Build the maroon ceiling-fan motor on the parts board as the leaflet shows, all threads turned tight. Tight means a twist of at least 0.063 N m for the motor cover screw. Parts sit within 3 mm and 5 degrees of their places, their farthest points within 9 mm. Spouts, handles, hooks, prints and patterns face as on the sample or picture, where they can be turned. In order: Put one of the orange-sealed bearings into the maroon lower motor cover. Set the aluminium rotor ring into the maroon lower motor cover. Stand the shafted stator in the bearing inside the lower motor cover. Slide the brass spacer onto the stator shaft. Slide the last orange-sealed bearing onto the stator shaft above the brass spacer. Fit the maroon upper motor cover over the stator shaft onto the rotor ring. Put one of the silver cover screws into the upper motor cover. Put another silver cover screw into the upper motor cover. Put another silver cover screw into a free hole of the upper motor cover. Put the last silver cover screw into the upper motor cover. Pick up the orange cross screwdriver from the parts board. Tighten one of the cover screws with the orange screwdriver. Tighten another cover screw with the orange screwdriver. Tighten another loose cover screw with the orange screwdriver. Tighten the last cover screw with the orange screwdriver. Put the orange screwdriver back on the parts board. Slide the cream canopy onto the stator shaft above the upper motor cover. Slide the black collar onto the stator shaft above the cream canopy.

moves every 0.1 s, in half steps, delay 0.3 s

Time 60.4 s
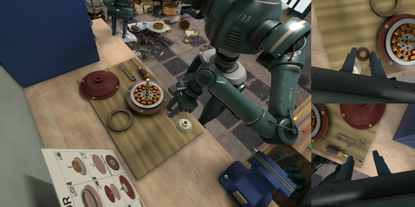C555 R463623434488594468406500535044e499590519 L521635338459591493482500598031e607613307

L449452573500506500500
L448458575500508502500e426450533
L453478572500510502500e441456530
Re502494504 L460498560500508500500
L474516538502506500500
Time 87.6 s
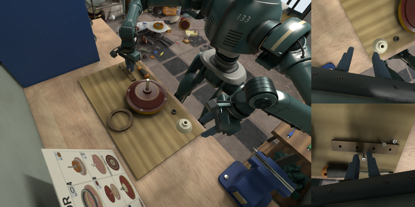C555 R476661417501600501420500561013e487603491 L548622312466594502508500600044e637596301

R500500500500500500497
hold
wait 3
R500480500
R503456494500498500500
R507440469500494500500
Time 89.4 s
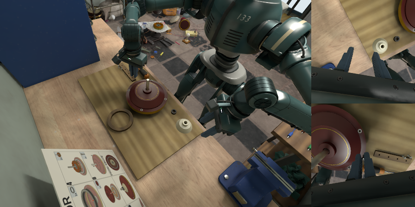C555 R485640383501600501411501545007e484595457 L548622312466594502508500600044e637596301

R524506402500484502500
R520536420498482502500
R514558443498484500500
R505560468498490500500
R501546488498494502500
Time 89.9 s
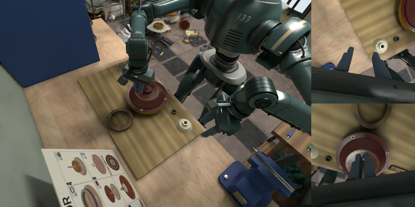C555 R493636355501600501406500533007e494590429 L548622312466594502508500600044e637596301

R498528498
R500512500
R500504500
hold
hold
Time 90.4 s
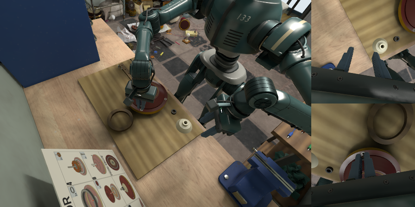C555 R495649347500600500403500524007e500595422 L548622312466594502508500600044e637596301

hold
R502506502500500498500
R502514504
R502514502498500498500
R500512500
hold
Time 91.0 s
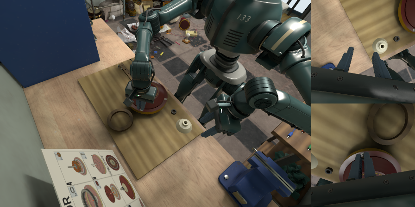C555 R495650347501600500403501524007e500596422 L548622312466594502508500600044e637596301

hold
hold
R502504500
R502510500
R502512500
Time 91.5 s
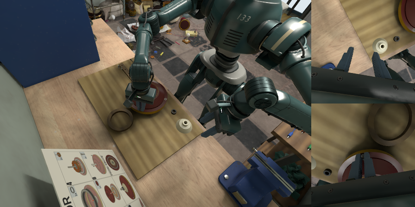C555 R495652347502600499403502524007e500597423 L548622312466594502508500600044e637596301

R500510500
hold
R500502500
hold
hold
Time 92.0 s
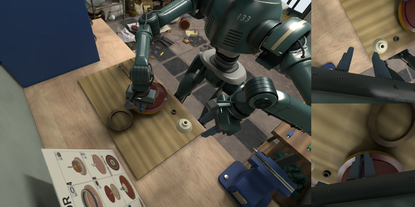C555 R495655347502600499403502524007e500598423 L548622312466594502508500600044e637596301

R500500500500500500507
hold
hold
hold
hold
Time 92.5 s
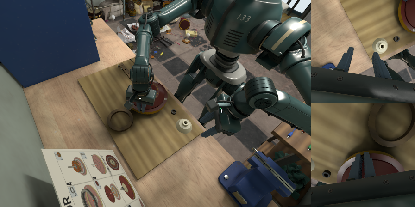C555 R495655347502600499403502524011e500598423 L548622312466594502508500600044e637596301

hold
R500480502500504500500
R497458508500510500510
R487448533500524502500
R474450562500538502500
R466462581500548502500
R463480591500550502500
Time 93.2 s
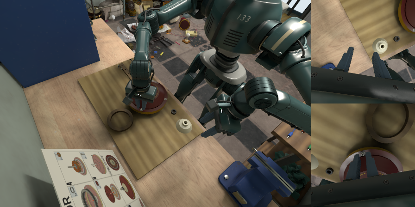C555 R495649349501600499405502530018e499596424 L548622312466594502508500600044e637596301

R463490595500548502500
R462494597500544502500
R460494597500542502500
R461494595500542502500
R463494595500542502500
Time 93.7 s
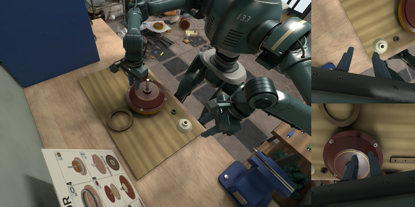C555 R485641373498600498427500568024e487595446 L548622312466594502508500600044e637596301

R463496595500542502500
R461500595500544502500
R461506593500546502500
R463526587500550504500
R468546577500556504500
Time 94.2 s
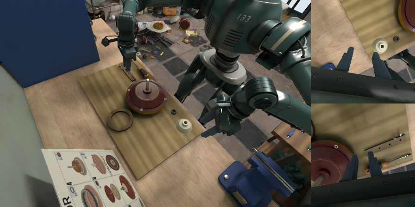C555 R474639399494600498461499592024e483595472 L548622312466594502508500600044e637596301

R479564554500552502500
R485572533500544502500
R492560515500530502500
R497540506500518502500
R500522500500510500500
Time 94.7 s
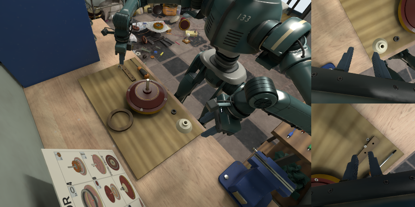C555 R466651419491600501508499600024e486598491 L548622312466594502508500600044e637596301

R500510498
hold
hold
hold
R500504500
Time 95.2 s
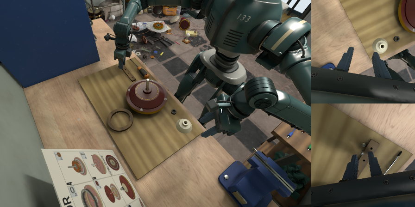C555 R465659421491600502522500598024e487602492 L548622312466594502508500600044e637596301

R500510500500498502500
R500512500
R500510498
R500506498
hold
hold
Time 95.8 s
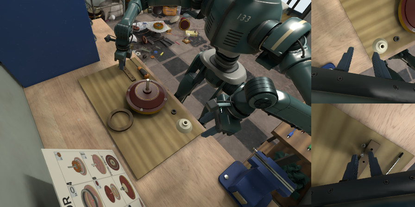C555 R465661421490599502521500598024e488603493 L548622312466594502508500600044e637596301

R500500500500500500483
hold
hold
hold
hold
hold
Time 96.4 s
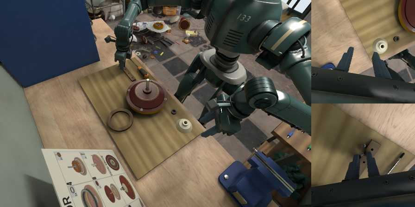C555 R465662420490599502521500598012e488603492 L548622312466594502508500600044e637596301

R500500500500500500497
hold
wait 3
R500480500
R504458496
R522442480
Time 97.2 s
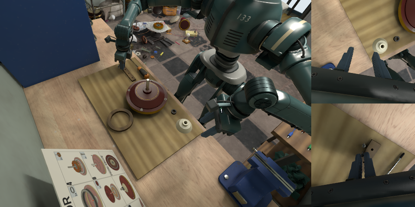C555 R465662420490599502521500598007e488603492 L548622312466594502508500600044e637596301

R544438460
R560446446500502500500
R569460436
R571472433
R573476431e489486425
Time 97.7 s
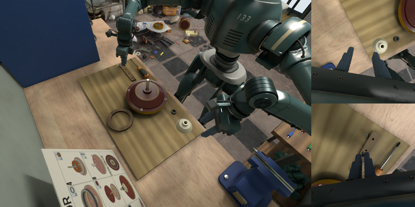C555 R470650416490599502521500598007e486600489 L548622312466594502508500600044e637596301

R575478431e492472421
R573476431500502500500e496460419
R573478431e502462416
R573478431e508462416
R575478431500500498500e517470411
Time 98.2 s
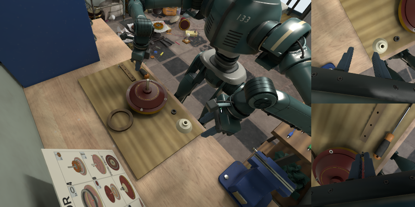C555 R490641397490599502522500598007e483597469 L548622312466594502508500600044e637597301

R573482431e525482410
R573496431
R571514435500502500500
R555542449
R536560465
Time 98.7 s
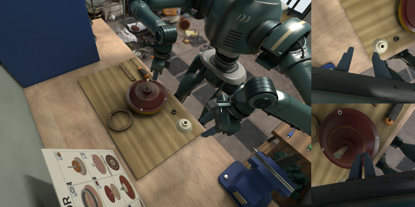C555 R511635377490599503523500597007e487588445 L548622312466594502508500600044e637597301

R518556482
R507542495
R500524500
R498510500
hold
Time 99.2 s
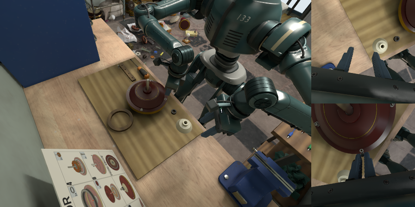C555 R524646365490599503524499597007e494593430 L548622312466594502508500600044e637597301

hold
R500500500
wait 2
R502506496
R503510494
R500510496
R500508498
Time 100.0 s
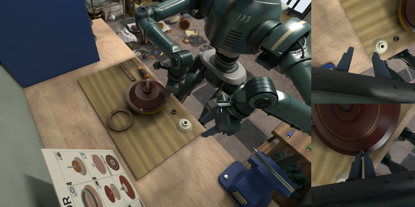C555 R524649365490599503523500597007e494595430 L548622312466594502508500600044e637597301

R500508500
R500508500
hold
hold
hold
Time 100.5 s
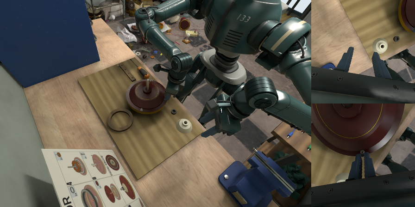C555 R524652364490599503523500597007e495596429 L548622312466594502508500600044e637597301

R500504500
R500510498
R500512500
R500510500
hold
hold
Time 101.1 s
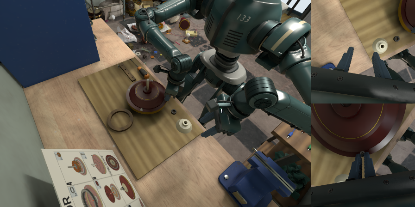C555 R524654364490599503523500597007e495597429 L548622312466594502508500600044e637597301

hold
R500502500500500500507
R500500500
hold
hold
hold
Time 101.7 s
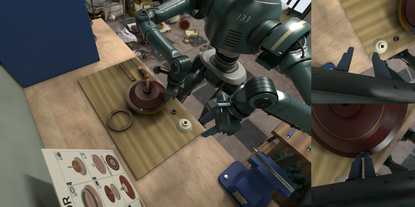C555 R524655364490599503523500597011e495598429 L548622312466594502508500600044e637597301

hold
R500480500500498500500
R497458506500494498500
R487448527500484498500
R475452554502474498500
R463470573500470498500
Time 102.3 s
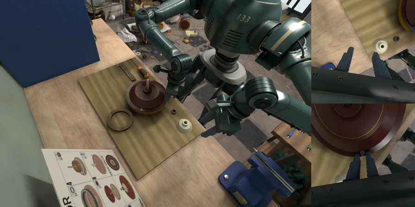C555 R524651364490599503522500598014e495597429 L548622312466594502508500600044e637597301

R455492586500472496500
R447502585502474496500
R442504583502474496500
R438502578502474498500
R433502574502474498510
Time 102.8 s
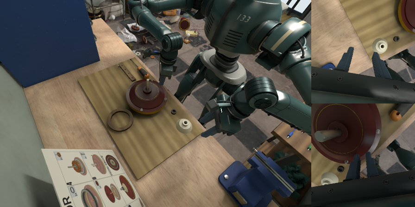C555 R515643382492600501498499600014e486592446 L548622312466594502508500600044e637597301

R427504567502474496500
R424504563500472496500
R420502558500472498500
R416502556502472498500
R413502550502472498500
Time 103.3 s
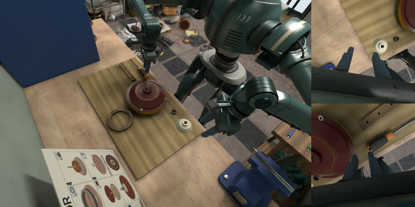C555 R496644403495600500473499596024e482591474 L548622312466594502508500600044e637597301

R411504544500472498500
R410508539500472498500e507494529
R414518536500470498500e504494517
R433540528500470498500
R456558518500474498500
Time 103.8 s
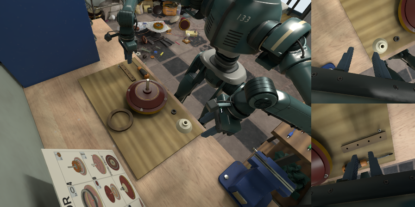C555 R472645417498600500448499586024e485590491 L548622312466594502508500600044e637597301

R479552508500480500500
R494538501500488500500
R498522500502494500500
R500510500
hold
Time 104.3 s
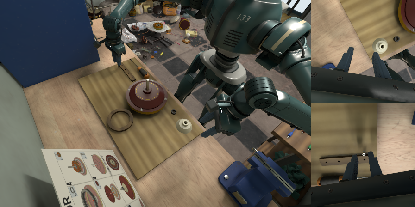C555 R459657423500600500430500571024e486593493 L548622312466594502508500600044e637596301

hold
hold
R500506500
R500510500
R500512500498500502500
R500510500
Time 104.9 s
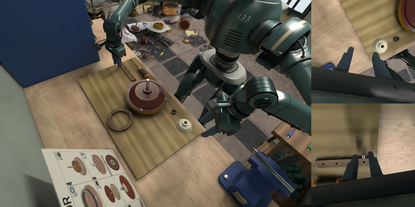C555 R459659423500600501429500570024e486594492 L548622312466594502508500600044e637596301

R500506500500500500500
hold
hold
R500500500500500500483
hold
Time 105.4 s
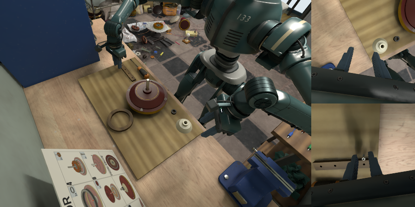C555 R459661423499600500429500570024e486595492 L548622312466594502508500600044e637596301

hold
hold
hold
hold
R500500500500500500497
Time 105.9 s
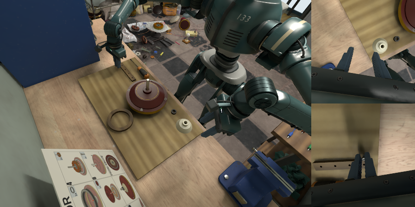C555 R459661423500600500429500570008e486595492 L548622312466594502508500600044e637596301

hold
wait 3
R500480500500502500500
R502458496500506500500
R510446479500518500500
R518444458500530500500
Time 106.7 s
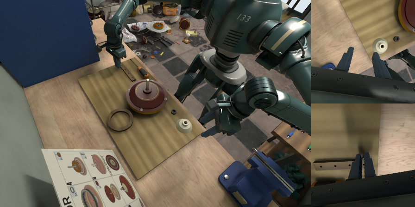C555 R459661423500600500429500570007e486595492 L548622312466594502508500600044e637596301

R521454448500534500500
R521470448500536500500
R524478444500536498500
R526480436500536498500
R529480426500536500500
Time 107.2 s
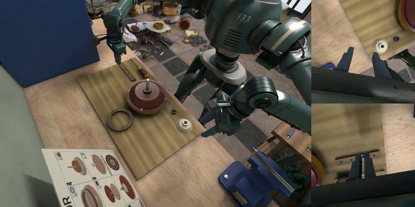C555 R462648415499600500444500583007e484591487 L548622312466594502508500600044e637596301

R529482425500538500500
R529486428500538500500
R527490432500536500500e502488434
R524496440500536500500e505494444
R521504448500536500500e507502448
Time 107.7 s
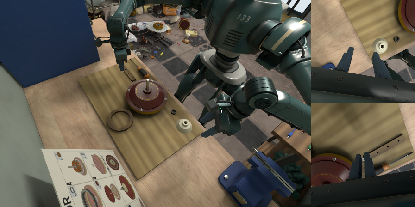C555 R469643396500600500477500597007e482590470 L548622312466594502508500600044e637596301

R519518454498534500500
R516528457498530500500
R511530473500522500500
R505528488500516500500
R500518496
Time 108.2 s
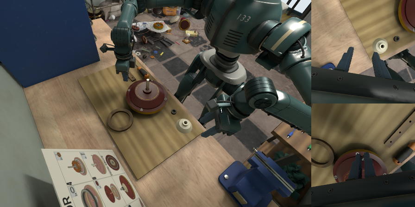C555 R476643380500600500511500599007e484590455 L548623312466594502508500600044e637596301

R500510500500502500500
R500504500
hold
hold
R500506500500500502500
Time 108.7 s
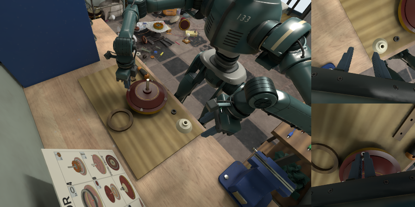C555 R477649376500600500524500597007e485593451 L548622312466594502508500600044e637596301

R500514498498500502500
R500514498
R500510500
R500506500
hold
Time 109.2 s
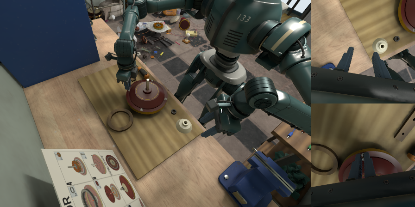C555 R478651376499600499524501597007e485594451 L548622312466594502508500600044e637596301

hold
R500506500
R500510500
R500512500
R500510500
R500506500
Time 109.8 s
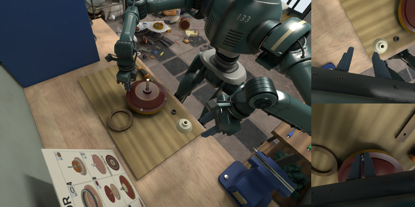C555 R478653376499600499524501597007e485595451 L548622312466594502508500600044e637596301

R500502500
hold
hold
R500502500500500500507
hold
hold
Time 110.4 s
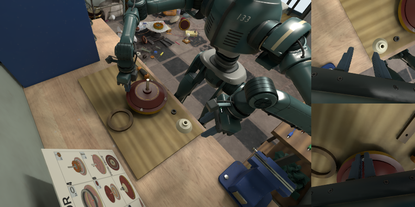C555 R478655376499600499524501597007e485596451 L548622312466594502508500600044e637596301

hold
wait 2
R500480500500492502500
R502462504498482504540
R506452523493460505500
R508454541491438505500
